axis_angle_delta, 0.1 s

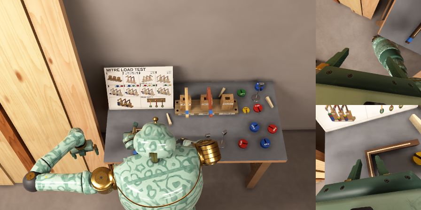R 436 52 60, 60 -17 -78, -26 -96 1, 40. L 306 340 224, -7 0 -100, -9 -100 0, 110. Base. Camera -458 59 1961, 48 -9 -87, -26 -96 -5

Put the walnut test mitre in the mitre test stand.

right position: 0.4 0.1 -2.2; rotation: 0.57 0.55 -0.61 0.6
left position: 0.0 0.0 0.0
